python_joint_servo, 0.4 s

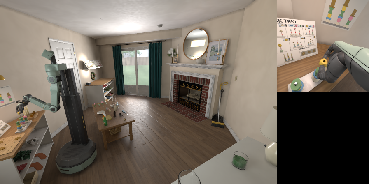R joints 75 7 121 -4 -87 35, 235 -511 208, 31 -9 -95, -26 -97 0, 14, tips 23 33 129, 23 78 131, 8 54 76, -13 52 68. Torso joints 685. Base. Camera 1353 1292 853, -94 -16 -29, -15 99 -4
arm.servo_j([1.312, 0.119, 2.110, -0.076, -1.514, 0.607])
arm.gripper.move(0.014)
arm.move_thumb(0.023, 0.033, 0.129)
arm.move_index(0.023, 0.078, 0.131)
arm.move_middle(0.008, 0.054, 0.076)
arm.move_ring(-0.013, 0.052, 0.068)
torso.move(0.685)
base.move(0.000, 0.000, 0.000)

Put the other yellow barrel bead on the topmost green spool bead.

arm.servo_j([1.315, 0.098, 2.092, -0.072, -1.467, 0.611])
arm.gripper.move(0.000)
arm.move_thumb(0.024, 0.041, 0.126)
arm.move_index(0.025, 0.068, 0.127)
arm.move_middle(0.008, 0.053, 0.077)
